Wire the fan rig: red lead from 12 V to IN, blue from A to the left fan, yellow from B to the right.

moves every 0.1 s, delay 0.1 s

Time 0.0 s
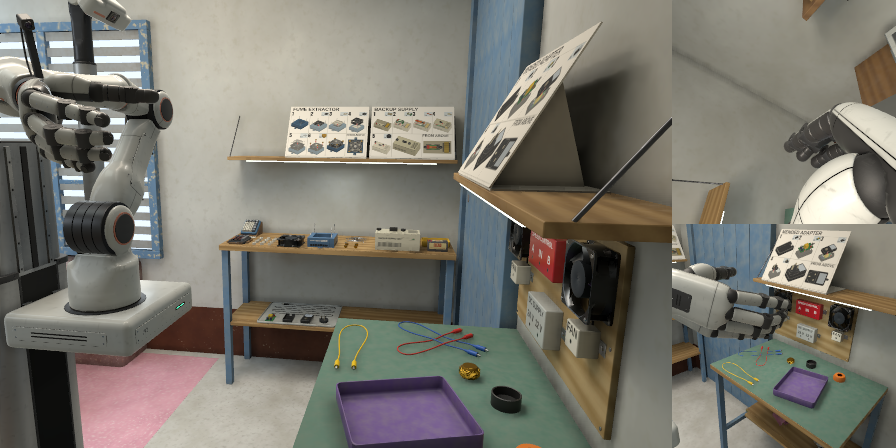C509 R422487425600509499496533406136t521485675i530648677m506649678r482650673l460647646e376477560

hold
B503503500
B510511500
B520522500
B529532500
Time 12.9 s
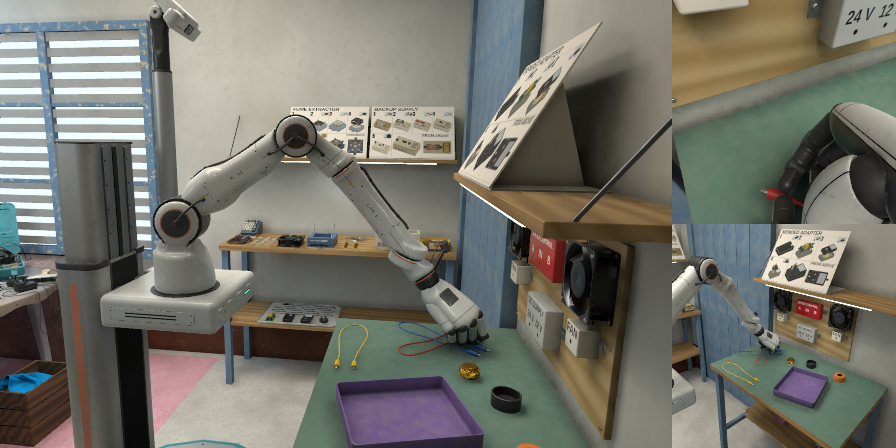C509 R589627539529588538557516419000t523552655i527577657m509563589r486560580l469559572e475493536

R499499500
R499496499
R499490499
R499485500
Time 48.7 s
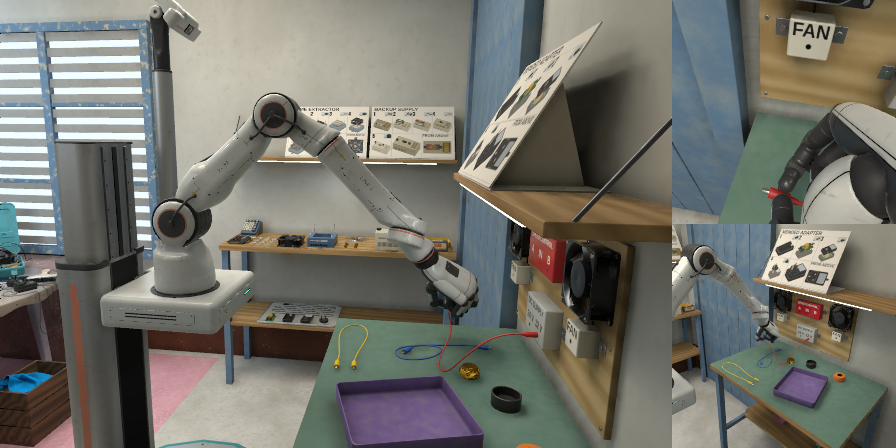C509 R575604542506589544594510467000t525553655i527578657m509564589r485561580l468559572e458476528

R473454475494515494500t503519490i503482489
R472457476494515493500t503521489i502480487
R470460476494515493500t503521488i501480486l501500500
R468463474494515493500i505479486
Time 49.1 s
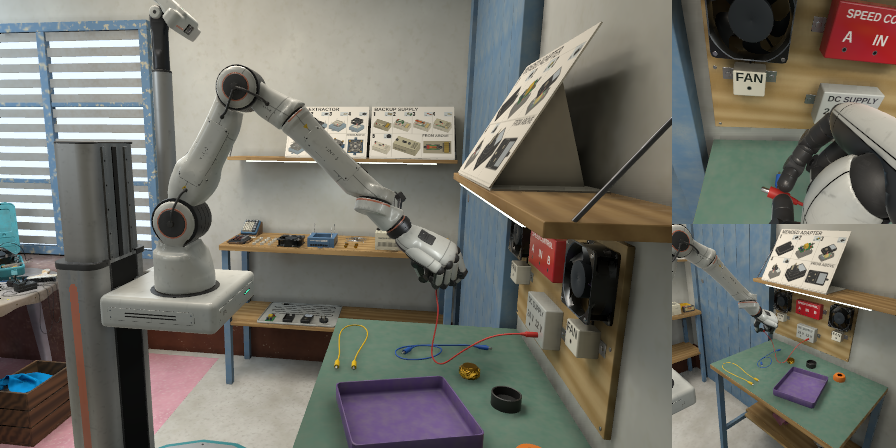C509 R565583530526591533584496445000t524553655i526578657m509564589r485561580l468559572e435462531

R467464472493517492500t504522488
R467468471492519492500t504522487i505478485
R469471468492521493500
R481478468491521494500
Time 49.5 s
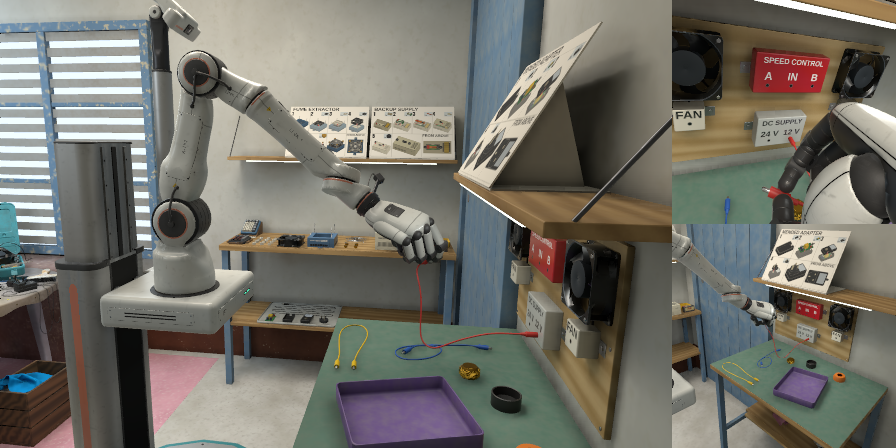C509 R552566517545588514564479426000t524553655i526578657m509564589r485561580l468559572e414457533

R495483468490523495500
R515491472489522496500
R532497477488520496500
R542501482488518496500
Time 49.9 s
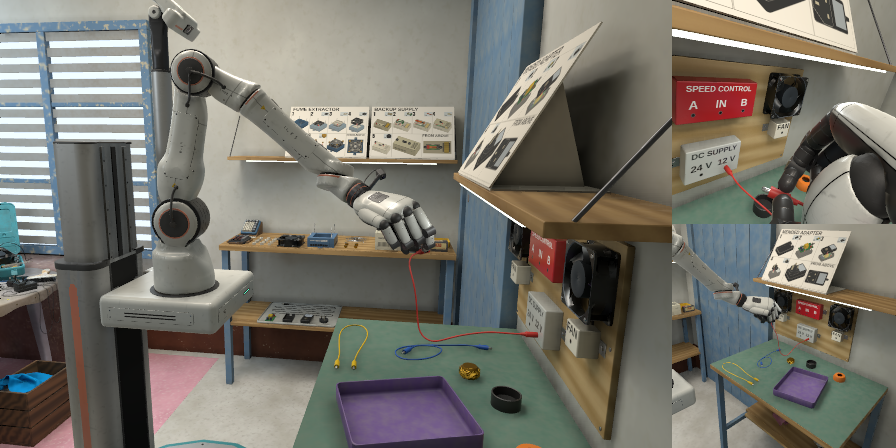C509 R554559502552584485535463414000t524553655i526578657m509564589r485561580l468559572e425459535

R545501486489516495500
R545502488490515495500
R543503489490514495500
R540503489491512495500
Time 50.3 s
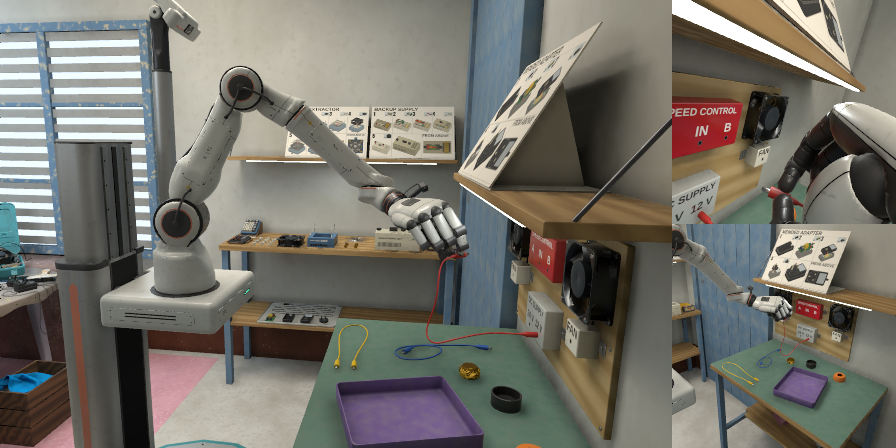C509 R573559494550577460512448415000t524553655i526578657m509564589r485561580l468559572e452471538

R538504490492511495500
R532503492493509495500
R526503494494507496500
R518502496495504497500
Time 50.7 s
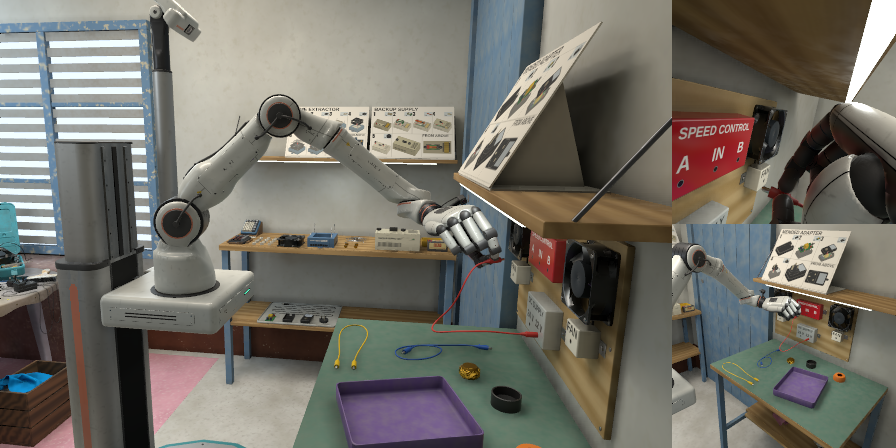C509 R589560489547569445496439421000t524553655i526578657m509564589r485561580l468559572e469486540

R511501497497502498500
R504500498498501498500
Rt504519490i504481488m500501499r500500499
Rt503514493i503485491m500501498r500501498l500501498
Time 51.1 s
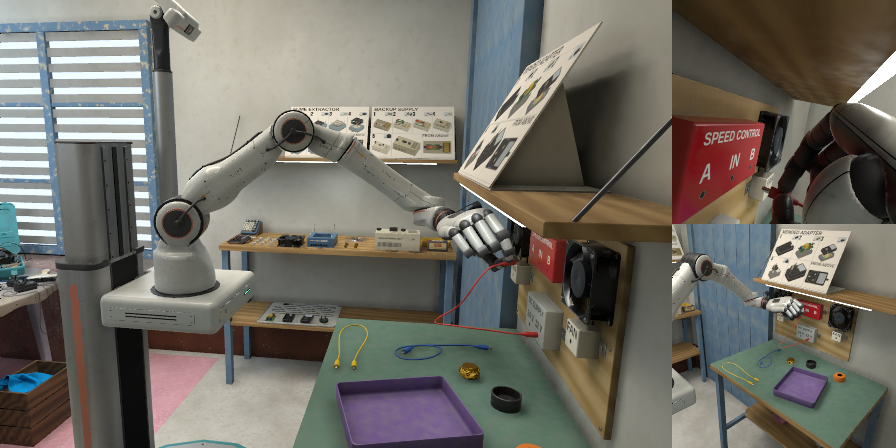C509 R593561488546565440491436424000t524553655i526578657m509564589r485561580l468559572e473491541

Rt502510495i502489493
Rl501500500
Rm500500501
hold
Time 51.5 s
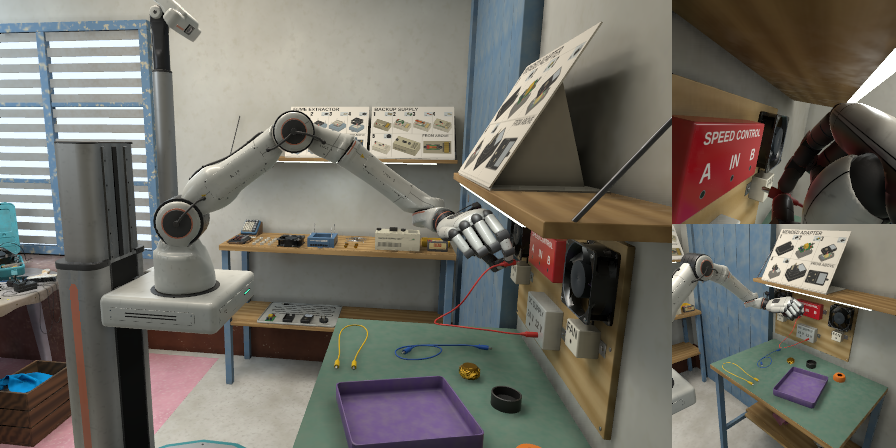C509 R593561488547565440491436424000t524553655i526578657m509565588r485562578l468560571e473491541

Rr500499501
R501499499
R504499498
R507499497
R508499497
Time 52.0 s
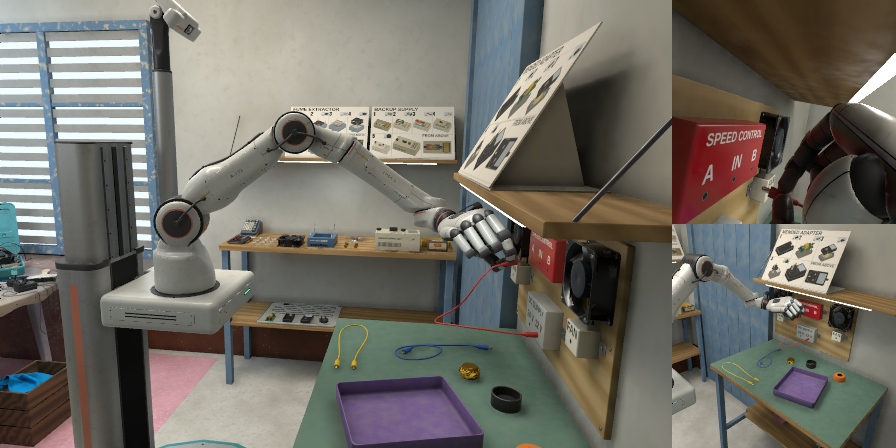C509 R595561488546565440491436424000t524553655i526578657m509565588r486561579l469560572e474492541

R508499497500500499500
R509499497
R509499498
R508498498
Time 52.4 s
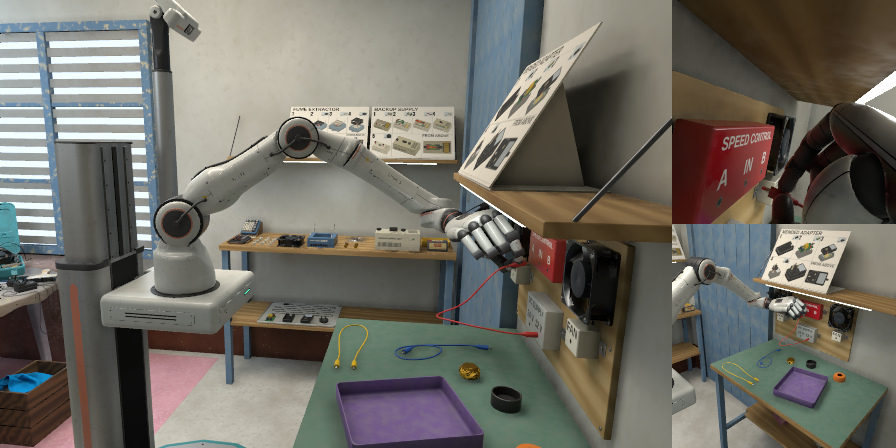C509 R599561487547565440491436424000t524553655i526578657m509565588r486561579l469560572e476496540

R507499498
R506499498
R505498499499500499500
R503499499
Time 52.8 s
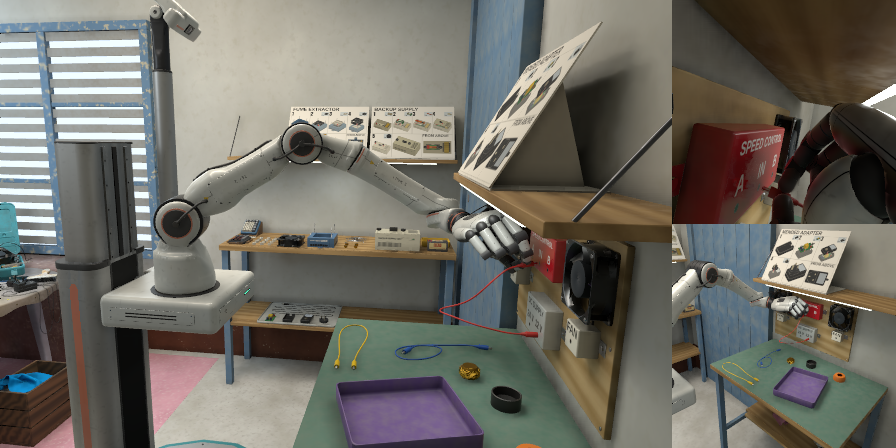C509 R603561486547565440491436424000t524553655i526578657m509565588r486561579l469560572e478499540

R502499499
R502498499
R501498500t503512495i503488493m500499501
R501497501t503514493i503486491
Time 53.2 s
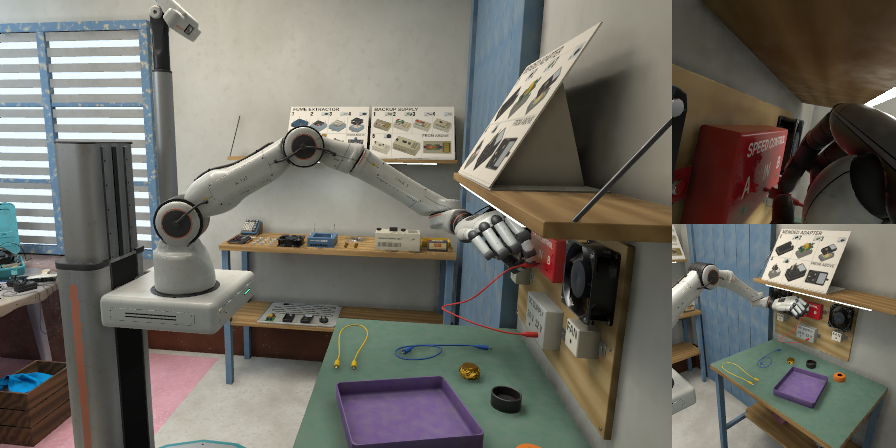C509 R604561486547564439490436424000t524553655i526578657m509565588r486561579l469560572e479500540

R500495502t503516492i503484490
R501495503t504518490i503482488
R501494504t504520489i503480486
R501495505t505522487i501478484
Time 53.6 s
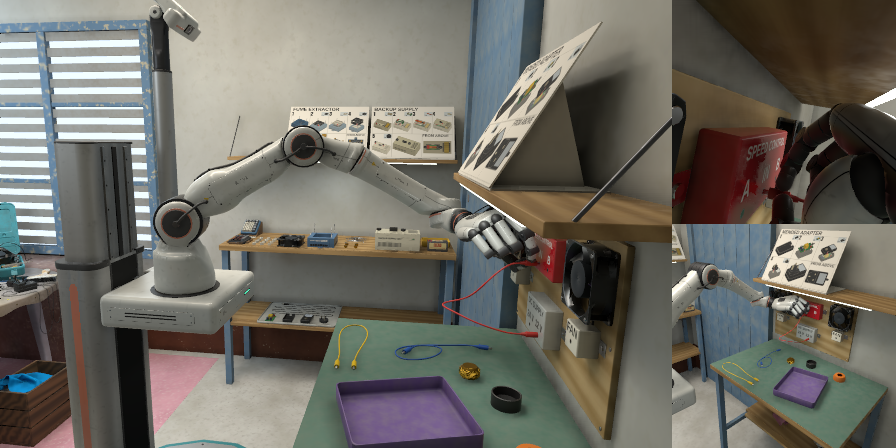C509 R604560486547564439490436424000t523553655i528578657m509564589r486561579l469560572e479499540

R500496502t506522488
R499500499i505478485
R499501498
hold
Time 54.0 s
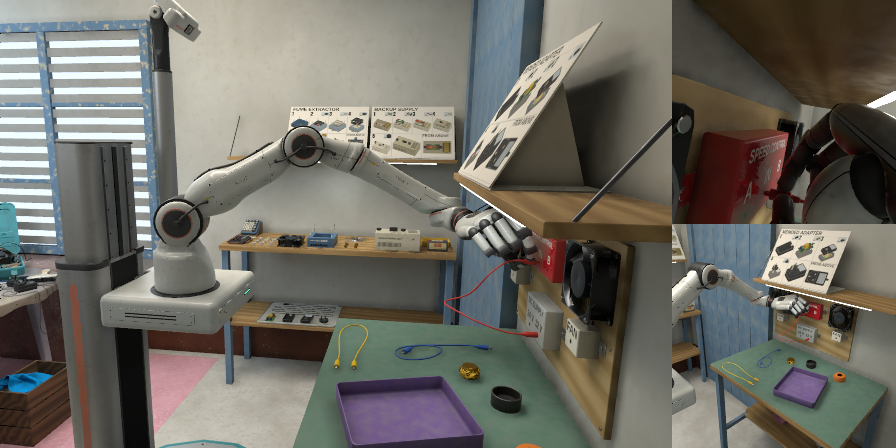C509 R604560487547564439490435424000t524553655i526578657m509564589r486561579l469560572e479499540

Rt505520489i505480486
Rt505522488i505478485
hold
hold
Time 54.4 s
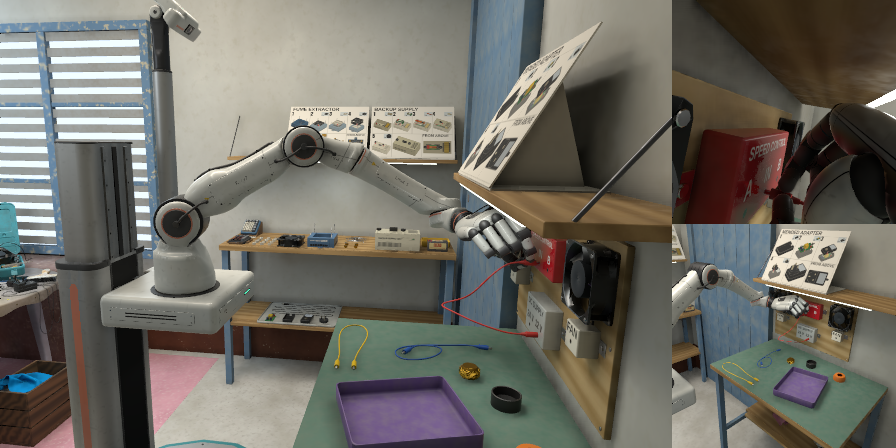C509 R604560487547564439490435424000t524553655i526578657m509564589r486561579l469560572e479499540

hold
hold
R501499500500501499500
R502499500500502498500
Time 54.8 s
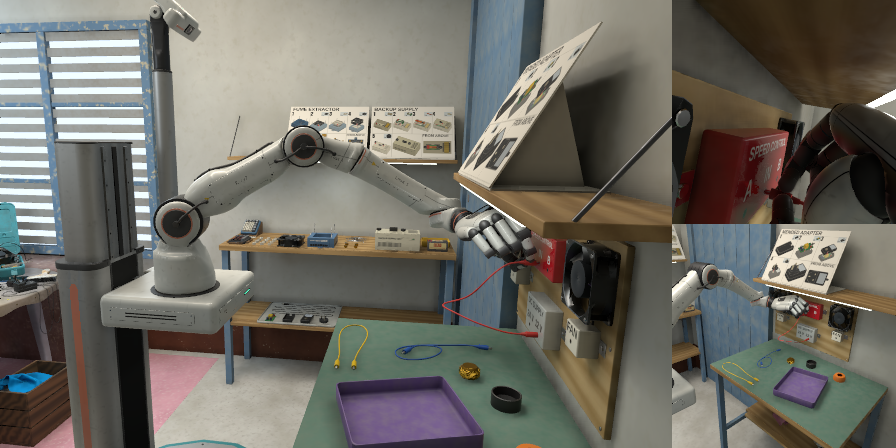C509 R604560487547564439490435424000t524553655i526578657m509564589r486561579l469560572e479500541

R503500500500502498500
R504500499500502498500
R505499499500502498500
R506499500500502498500
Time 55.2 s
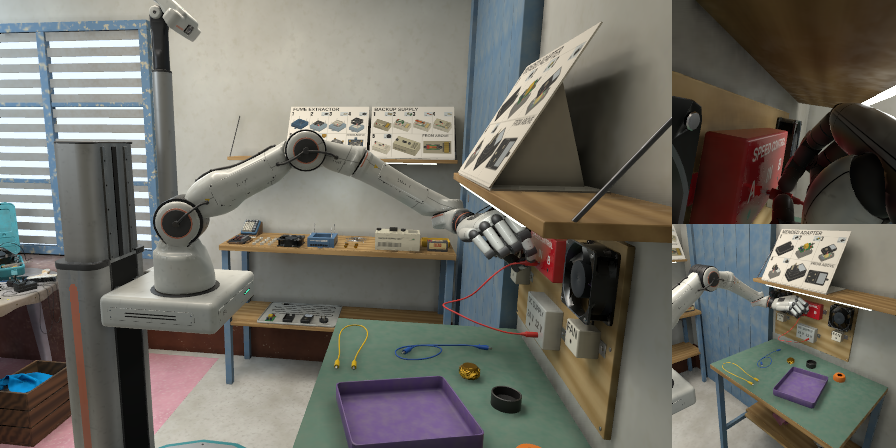C509 R605560487547563438486436425000t523553655i526578657m509564589r486561579l469560572e481503541

R506499500
R506498499
hold
hold
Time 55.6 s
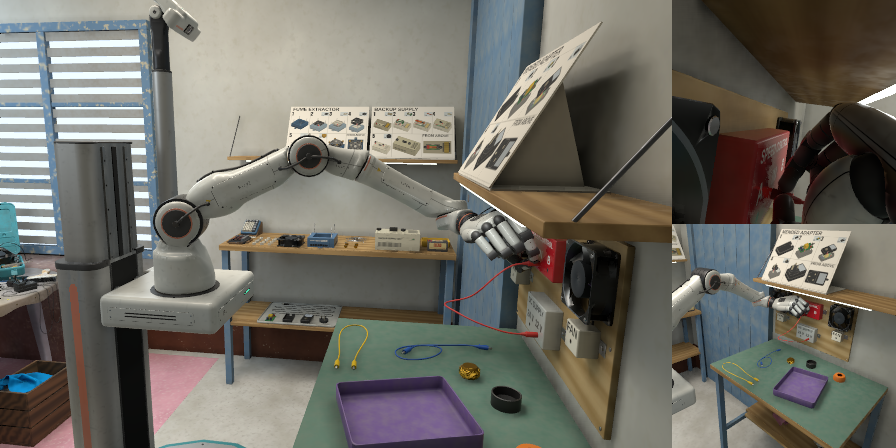C509 R606560486546562437484436425000t523553655i526578657m509564589r486561579l469560572e482505541

hold
R501499500
R500499500
R499499501
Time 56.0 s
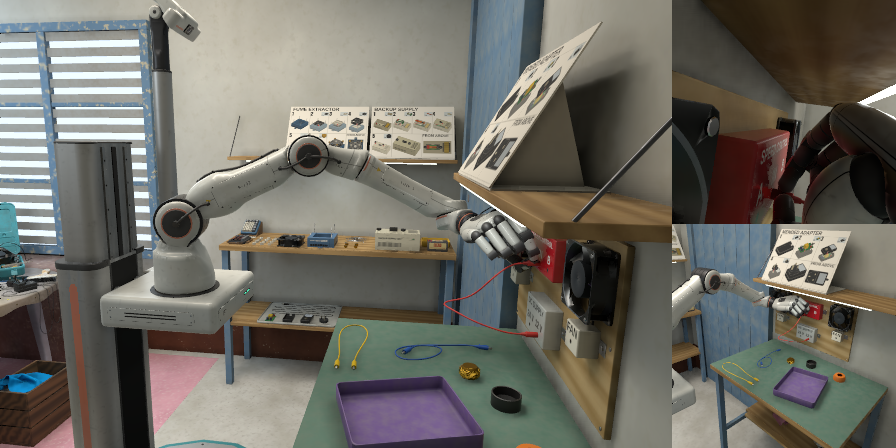C509 R606560486547562437484436425000t523553655i526578657m509564589r486561579l469560572e482505541

R498499501
hold
hold
R498499500
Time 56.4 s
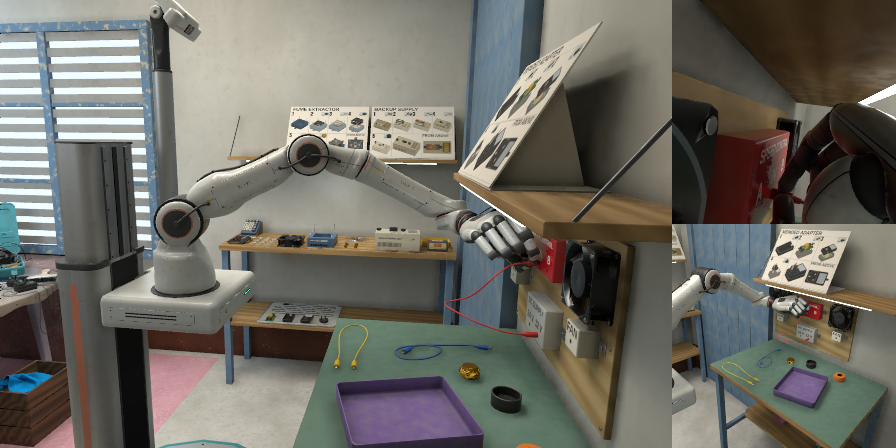C509 R606560487547562437484436425000t523553655i526578658m509564589r486561579l469560572e482504541

R497499500
hold
Rt505520489i505480486
Rt505522488i505478484
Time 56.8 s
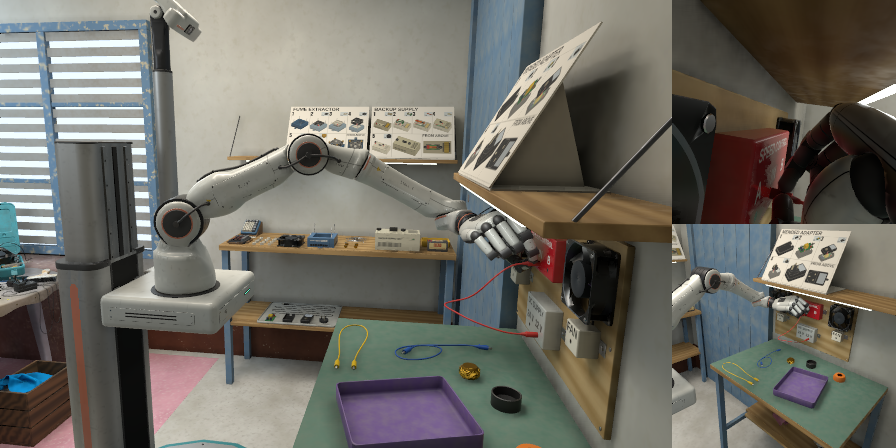C509 R606560486547562437484436425000t524553655i526578657m509564589r486561579l469560572e482504541

hold
R497498501
hold
Rt504517492i504483489
R498498501t501506498i501494497
R499498500t500499500i500501500
Rt500498500
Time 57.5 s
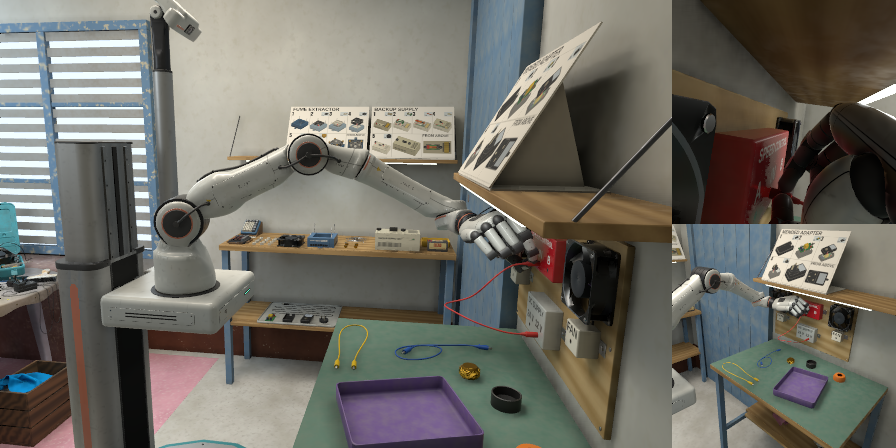C509 R606560487547562437484436425000t524553656i526578658m509564589r486561579l469560572e481504541

R498499500t500498500i500502500
R497499500t500497500i500503500
R497498500t500495499i499508499m500499503r500499502l500499502
R496497501t500491499i499511499m500499508l501496504
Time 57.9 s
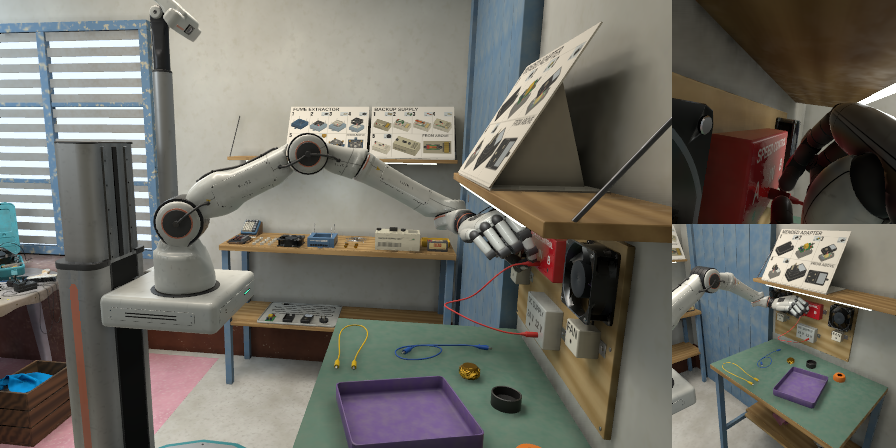C509 R605560487547562437484436425003t524549655i526582657m509563590r486561580l469559572e481503541

R495497503t500494499i499508499m500497510r500497508l500499506
R493497504t500497500m499499510r500498505l502497505
R492497505m499500508r500496506l501499508
R491497505i500499500r500497505
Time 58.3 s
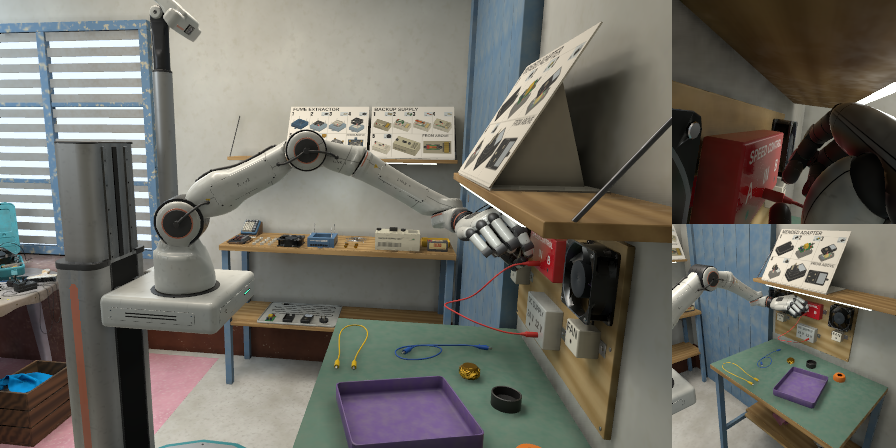C509 R603559489547562437484436425012t524543655i525591656m509561602r486557587l470555579e480501542

R490497505i500499500m500501503r500498504l500501504
R486498507r500500503l501500502
R481498512r500501502
R473499518m500500501r500501502
